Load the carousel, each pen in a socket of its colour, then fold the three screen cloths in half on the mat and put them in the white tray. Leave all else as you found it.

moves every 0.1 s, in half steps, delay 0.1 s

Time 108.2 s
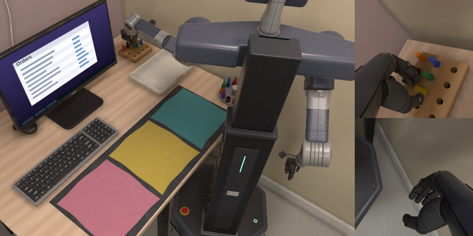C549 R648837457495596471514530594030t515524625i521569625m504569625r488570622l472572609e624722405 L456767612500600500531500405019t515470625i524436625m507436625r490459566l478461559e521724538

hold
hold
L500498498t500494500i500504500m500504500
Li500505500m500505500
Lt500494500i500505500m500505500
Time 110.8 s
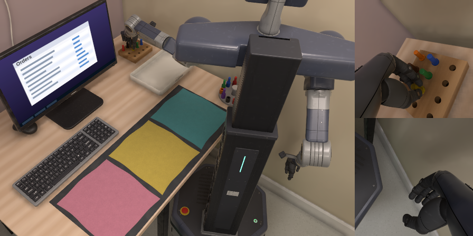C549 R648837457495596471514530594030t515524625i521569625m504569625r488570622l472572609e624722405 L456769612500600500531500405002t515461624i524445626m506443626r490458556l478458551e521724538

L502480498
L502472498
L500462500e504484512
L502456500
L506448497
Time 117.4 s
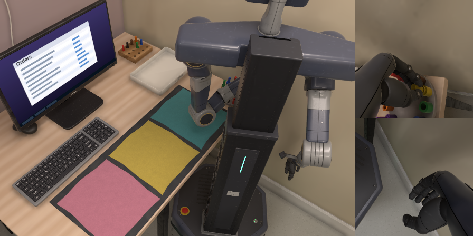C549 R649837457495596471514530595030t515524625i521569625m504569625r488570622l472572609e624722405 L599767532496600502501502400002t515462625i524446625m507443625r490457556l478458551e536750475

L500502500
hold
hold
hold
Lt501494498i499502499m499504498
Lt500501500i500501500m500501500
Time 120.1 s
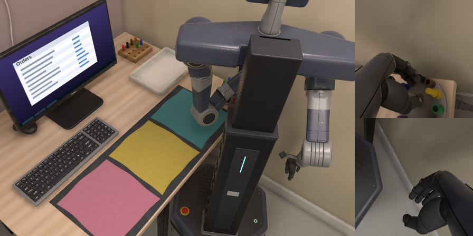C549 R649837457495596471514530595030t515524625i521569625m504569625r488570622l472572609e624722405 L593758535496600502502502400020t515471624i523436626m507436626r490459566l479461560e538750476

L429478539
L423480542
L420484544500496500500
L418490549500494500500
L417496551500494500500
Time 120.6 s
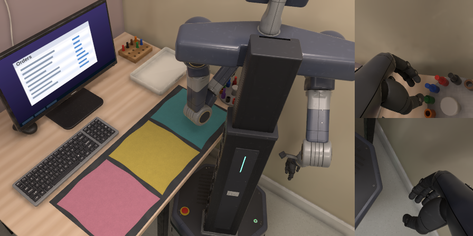C549 R649837457495596471514530595030t515524625i521569625m504569625r488570622l472572609e624722405 L572753547496600501504501400020t515471624i523436626m507436626r490459566l479461560e531751477

L415498551500494500500
L415500551500492500500
L415500551502492500500
L415500553502492498500
L415500553500492498500
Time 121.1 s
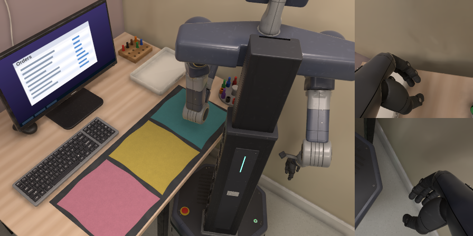C549 R649837457495596471514530595030t515524625i521569625m504569625r488570622l472572609e624722405 L549753562497600501510501401020t515471624i523436626m507436626r490459566l479461560e532751479

L415498551500492500500e551492527
L415498551502492500500e554490536
L417500553502492500500
L415500553500492500500
L415500551500492500500
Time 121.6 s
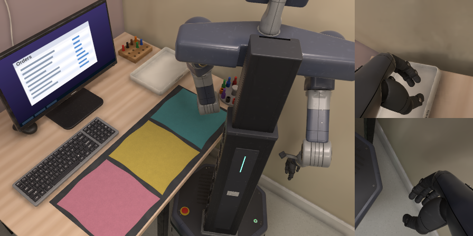C549 R649837457495596471514530595030t515524625i521569625m504569625r488570622l472572609e624722405 L525753577498600500518500402020t515471624i523436626m507436626r490459566l479461560e547747492

L415500551502492500500
L415500551502492500500
L415498551500492500500
L415498553500494500500
L417500553500494500500e483462577
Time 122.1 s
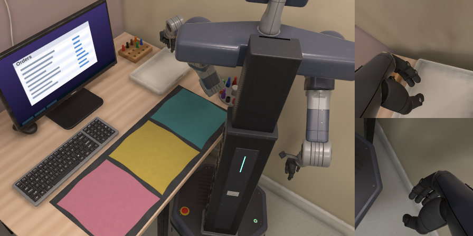C549 R649837457495596471514530595030t515524625i521569625m504569625r488570622l472572609e624722405 L502753591500600500524500403020t515471624i523436626m507436626r490459566l479461560e548739514

L417500551502492500500e477462572
L417498551502492500500
L419502551500492502500
L427506549500494502500
L434510546
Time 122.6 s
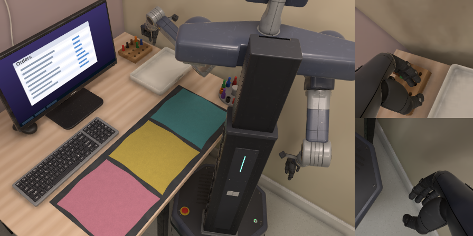C549 R648837457495596471514530594030t515524625i521569625m504569625r488570622l472572609e624722405 L479754605500600499531499405020t515471624i523436626m507436626r490459566l479461560e538729532

L440514545
L444518543
L447520540
L459522535
L471524525
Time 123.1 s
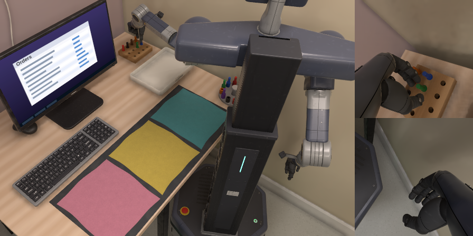C549 R648837457495596471514530594030t515524625i521569625m504569625r488570622l472572609e624722405 L463759617500600499531499405020t515471624i523436626m507436626r490459566l479461560e524721540

L486526514
L497528505
L502528500e502504498
L502528498
L502522498
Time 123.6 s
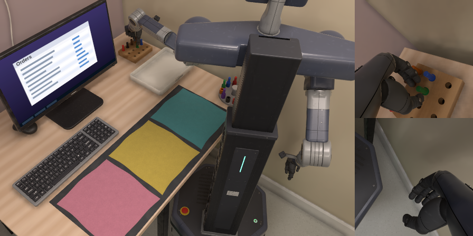C549 R648837457495596471514530594030t515524625i521569625m504569625r488570622l472572609e624722405 L461767619500600500531500405020t515471624i523436626m507436626r490459566l479461560e522721540

L500516498
hold
L502502498
Lt500496500i500505500m499505500
Lt500495500m499506500
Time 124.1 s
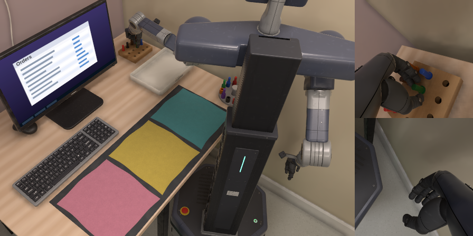C549 R648837457495596471514530594030t515524625i521569625m504569625r488570622l472572609e624722405 L461769619500600500531500405019t515470624i523437626m507437626r490459566l479461560e522722540

Li500506500m500506500
Lt500496500i500506500m500506500
Lt500496500i500506500m500506500
Lt500496500i500506500m500506500
Lt500499499i500502499m500502499
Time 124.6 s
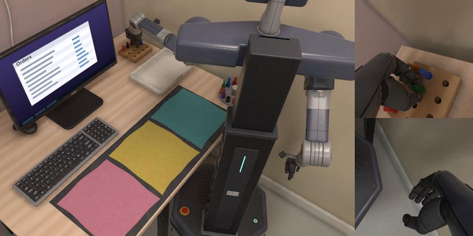C549 R648837457495596471514530594030t515524625i521569625m504569625r488570622l472572609e624722405 L461769619500600500531500405006t515465625i524444626m506445626r490459566l479461560e522722540

Lt500494498i499503498m500503498r500500499l500500499
Lt501489496i499504498m500504497r500500497l501500497
Lt501487496i499505498
Lm499505497r500500497
Li499506498m499506497r500500497l501500497
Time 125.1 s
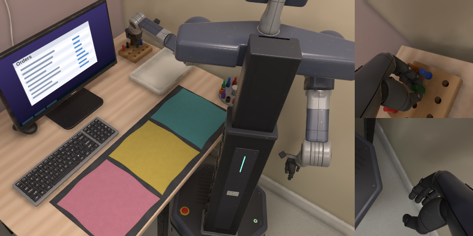C549 R648837457495596471514530594030t515524625i521569625m504569625r488570622l472572609e624722405 L461769619500600500531500405003t515464624i524445625m507445625r490459563l479461557e522722540

hold
Lr500500497
Lr499500497l500500498
hold
Lr500499497l500499498
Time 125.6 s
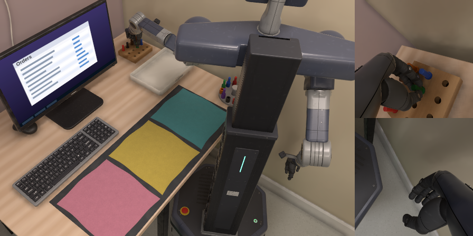C549 R648837457495596471514530594030t515524625i521569625m504569625r488570622l472572609e624722405 L461769619500600500531500405003t515463624i524446625m506445625r490460559l479461554e522722540

L502496498
hold
Lr499499499l500499499
hold
hold
L502494498r500499499l500499499
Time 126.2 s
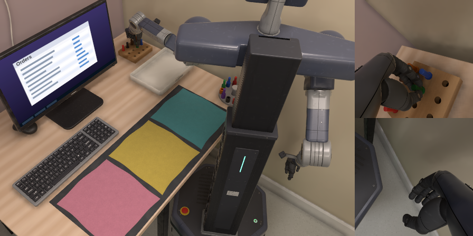C549 R648837457495596471514530594030t515524625i521569625m504569625r488570622l472572609e624722405 L461769619500600500531500405003t515463624i524446625m506445625r490458557l479459551e522722540

L502488498
L502480498
L502472498
L500462498
L500454498
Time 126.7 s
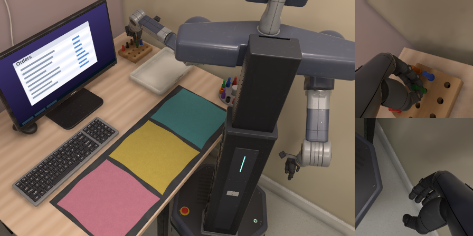C549 R648837457495596471514530594030t515524625i521569625m504569625r488570622l472572609e624722405 L461763619500600500531500405003t515463624i524446625m506445625r490458556l478458551e522721540

L504448497
L511446492
L527452478
L543464465e545512489
L558476455
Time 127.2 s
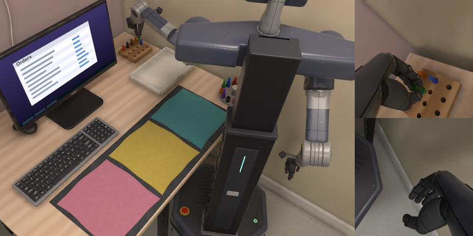C549 R648837457495596471514530594030t515524625i521569625m504569625r488570622l472572609e624722405 L465752616500600500531500405003t515463624i524446625m506445625r490458556l478458551e525720541

L567484447
L575490444500498498500
L576492442498496498500
L578496442498494500500
L582498441500492500500e555538435
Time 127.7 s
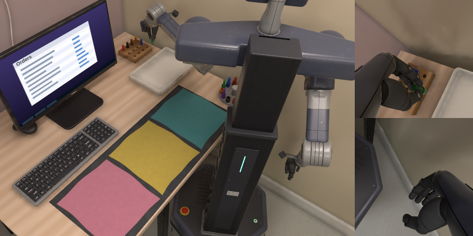C549 R648837457495596471514530594030t515524625i521569625m504569625r488570622l472572609e624721405 L487748600499600500534501406003t515463624i524446625m506445625r490458556l478458551e544731528

L584500441500490500500e552536429
L586502440498488500500
L586502440498488500500i498506498m500505498r500499500
L584502441498490500500
L584504441498490500500
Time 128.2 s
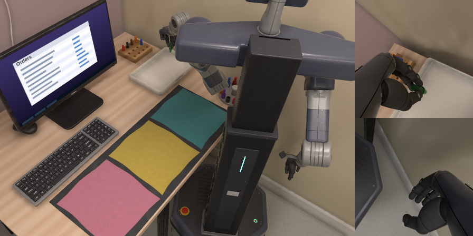C549 R649837457495596471514530594030t515524625i521569625m504569625r488570622l472572609e624722405 L510748584498600501543501410003t515463624i524446626m506445625r490457556l478458551e553741506

L584504441500488500500
L584502441500488500500
L584502441498490498500e486516433
L584502443498490498500e485510444
L586502442498488500500e481510452
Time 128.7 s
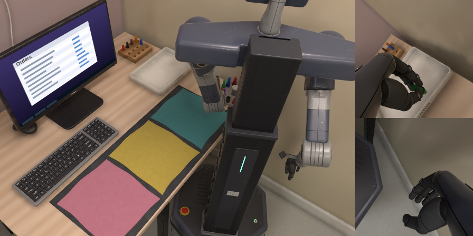C549 R649837457495596471514530595030t515524625i521569625m504569625r488570622l472572609e624722405 L531748570498600501551502414003t515463624i524446626m506445625r490457556l478458551e550746488

L586502442498488500500e484508462
L584502443500488500500e492504471
L584502443500488500500e502500475
L584504441498490502500
L586504441498490502500
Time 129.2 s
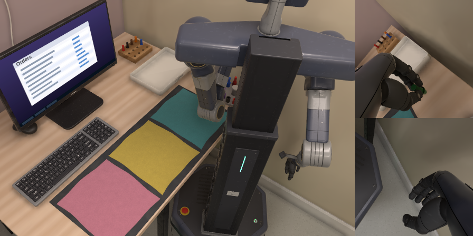C549 R649837457495596471514530595030t515524625i521569625m504569625r488570622l472572609e624722405 L557749552497600501561503421003t515463624i524446626m506445625r490457556l478458551e547748477

L586502442498488500500
L584502443498488500500
L583502445500490500500e546480469
L579502448500492500500e552472454
L571502449e547470452
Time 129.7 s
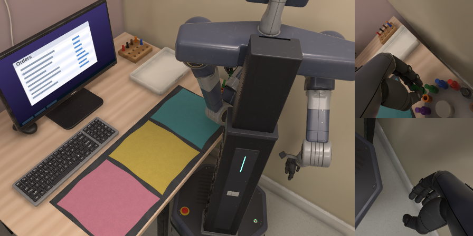C549 R649837457495596471514530595030t515524625i521569625m504569625r488570622l472572609e624722405 L580749537496600501568504427003t515463624i524446626m506445625r490457556l478458551e557743469

L562502452498498500500e536474460
L552502458e527476468
L545506465e518480473
L538512472e511488480
L524520482e500496490
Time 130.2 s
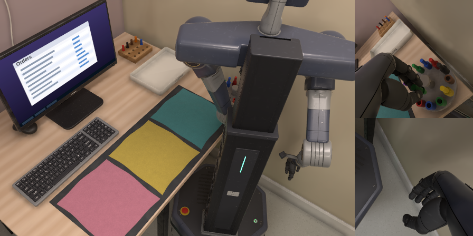C549 R649837457495596471514530595030t515524625i521569625m504569625r488570622l472572609e624722405 L594751527495600501569504428003t515463624i524446626m506445625r490457556l478458551e563738462

L511526490e491504495
L501530496e488508498
L498530500
L498524500
L498514500
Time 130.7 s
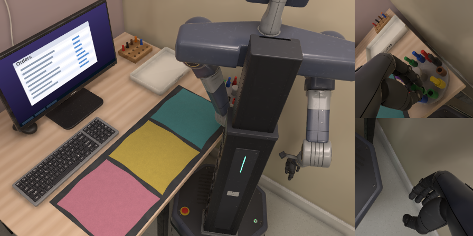C549 R649837457495596471514530595030t515524625i521569625m504569625r488570622l472572609e624722405 L596759525495600501569504428003t515463624i524446626m506445625r490457556l478458551e561739460

L498506500
hold
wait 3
L496500501
hold
hold
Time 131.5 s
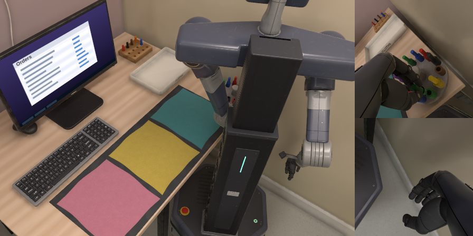C549 R649837457495596471514530595030t515524625i521569625m504569625r488570622l472572609e624722405 L596759525496600500569503428003t515463624i524446626m506445625r490457556l478458551e560740460

L498500500
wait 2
L498502500502500500500
L498506500
L498510500502500500500
L498512502504500501500
L498512502
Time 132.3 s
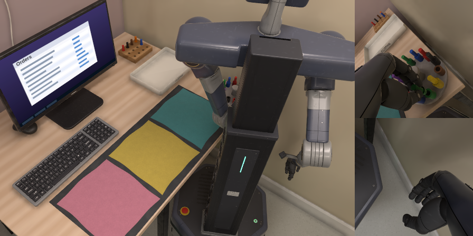C549 R649837457495596471514530595030t515524625i521569625m504569625r488570622l472572609e624722405 L596761525495600502569505428003t515463624i524446626m506445625r490457556l478458551e559740460

L500512500
L498512500i498507497
L498512500
L498512500
L498510500t500492498i499506498m500504498
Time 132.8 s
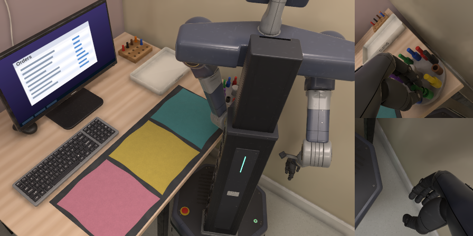C549 R649837457495596471514530595030t515524625i521569625m504569625r488570622l472572609e624722405 L596765525495600503569506428003t515463624i523446625m506445625r490457556l478458551e557741461

L498510500t500493498i499505498
L498510498
L498508498l500500501
L500504500
hold
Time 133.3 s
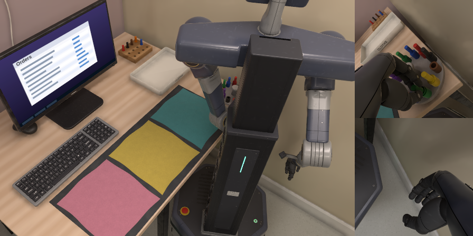C549 R649837457495596471514530595030t515524625i521569625m504569625r488570622l472572609e624722405 L596767525495600503569506428003t515464624i524446625m506445625r490457556l478458551e556742461

L498500500
hold
hold
Lt500494498i499504499m500503499
Lt500498500i500501500m500501500
Lt500501500i500499500m500499500
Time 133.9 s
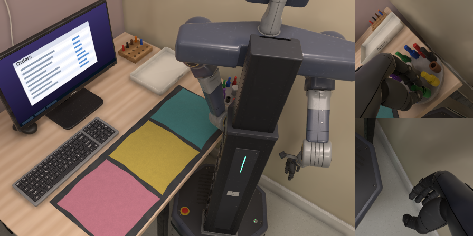C549 R649837457495596471514530595030t515524625i521569625m504569625r488570622l472572609e624722405 L596767525495600503569506428004t515464624i524446626m506445626r490457556l478458551e556742461

Lt500502500i500498500m500498500
Lt500503500i500497500m500497500
Lt500504500i500496500m500496500
Lt500506500i500492500m500492500r500502503l501502502
Lt500503500i500494500m500494500r500501503l500501503
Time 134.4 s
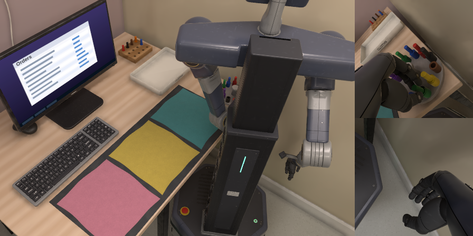C549 R649837457495596471514530595030t515524625i521569625m504569625r488570622l472572609e624722405 L596767525495600503569506428010t515468624i524442626m506442626r490457556l478458551e556742461

Lt500501500r500502506l501502506
Lr500501503
Lr500500502l500500503
Lr500500502l500500502
Ll500500502
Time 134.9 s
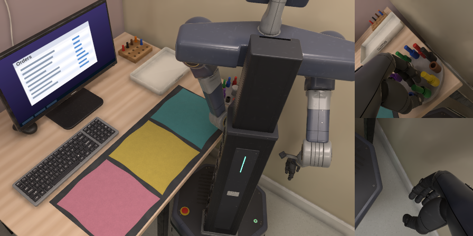C549 R649837457495596471514530595030t515524625i521569625m504569625r488570622l472572609e624722405 L596767525495600503569506428019t515470624i524437626m506436626r490459563l478461558e556742461

Lr500500502
Lr500500502
hold
L498494500
L498486500r500501501
L498474500
L492464503
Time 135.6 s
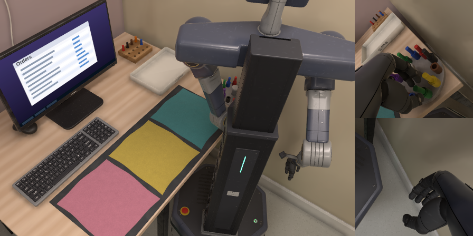C549 R649837457495596471514530595030t515524625i521569625m504569625r488570622l472572609e624722405 L596765525495600503569506428019t515470624i524437626m506436626r490459565l478461559e557742461

L480464513
L463466522
L444470533
L433474540
L428480545
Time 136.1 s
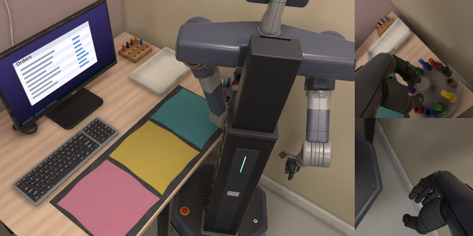C549 R649837457495596471514530595030t515524625i521569625m504569625r488570622l472572609e624722405 L587756531495600503569506428019t515470624i524437626m506436626r490460566l478461559e557742463

L425484550500504500500
L423488554500508500500
L422494558500510500500e475512520
L420498563500512498500e477510520
L420500563500512498500e479510521
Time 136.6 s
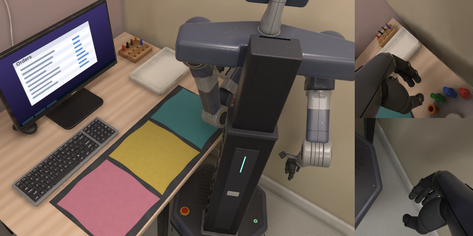C549 R649837457495596471514530595030t515524625i521569625m504569625r488570622l472572609e624722405 L566753546496600502564505424019t515470624i524437626m506436626r490460566l478461559e550746469

L420500563500512500500
L420498563500514500500
L420498563500514500500
L420500563502514498500
L422500562502514498500
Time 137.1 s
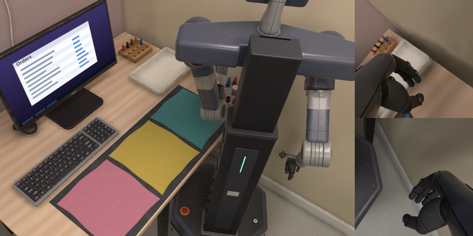C549 R649837457495596471514530595030t515524625i521569625m504569625r488570622l472572609e624722405 L542753565497600502553503415019t515470624i524437626m506436626r490460566l478461559e549747478

L422500562500512500500
L423500564500512500500
L423500564500514498500e531480572
L422500562502514498500e520476582
L420500563502514500500e507474586
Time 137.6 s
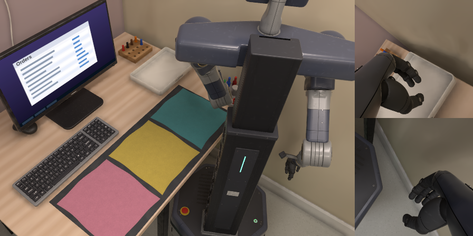C549 R649837457495596471514530595030t515524625i521569625m504569625r488570622l472572609e624722405 L520753582499600501542501409019t515470624i524437626m506436626r490460566l478461559e557742498

L421500565500514500500
L423500564500512500500
L423500564502512500500
L422498562502514498500
L424498562500514498500
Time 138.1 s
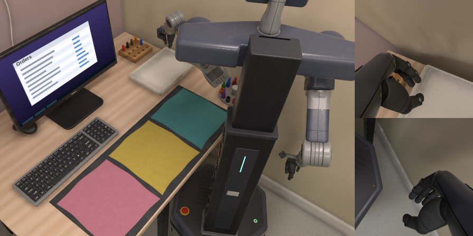C549 R649837457495596471514530594030t515524625i521569625m504569625r488570622l472572609e624722405 L499753600500600500530500405019t515470624i524437626m506436626r490460566l478461559e551733522

L425500564500512500500
L428504561500510500500e447458563
L431506555502508500500e445458553
L437510550502506500500e446464543
L442516547
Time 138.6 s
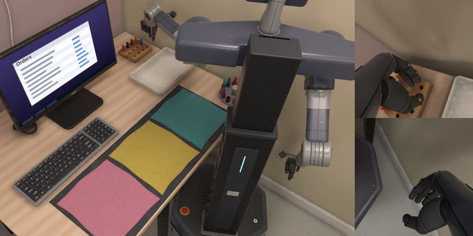C549 R648837457495596471514530594030t515524625i521569625m504569625r488570622l472572609e624721405 L480755614500600499522499402019t515470624i524437626m506436626r490460566l478461559e539724537

L448518544
L452518542
L464522532
L479524519
L491526509
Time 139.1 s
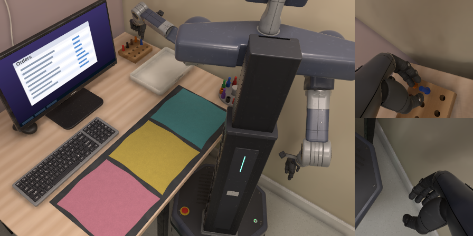C549 R648837457495596471514530594030t515524625i521569625m504569625r488570622l472572609e624722405 L467761625500600499521499402019t515470624i524437626m506436626r490460566l478461559e523716544

L499526504
L502528500
L504526499
L502518498
L502510498
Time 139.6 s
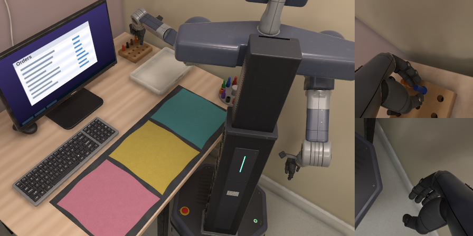C549 R648837457495596471514530594030t515524625i521569625m504569625r488570622l472572609e624722405 L466768626500600500521500402019t515470624i524437626m506436626r490460566l478461559e521717543

L502504500
L502500500
hold
Lt500496500i500505500m500505500
Lt500495500i500506500m500506500
Lt500495500i500506500m500506500
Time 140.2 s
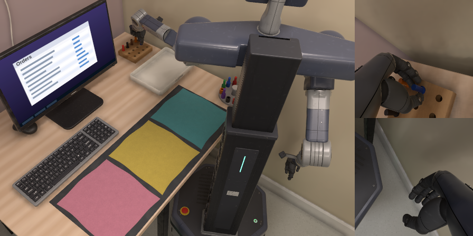C549 R648837457495596471514530594030t515524625i521569625m504569625r488570622l472572609e624722405 L466769626500600500521500402015t515469624i524439626m506438626r490460566l478461559e520718543

Lt500495500i500506500m500506499
Lt500495500i500506500m500506500
Lt500497500i500507500m500506500
Lt500497499i499503499m500502499
Lt501492497i498503498m500503497r500500499l501500499
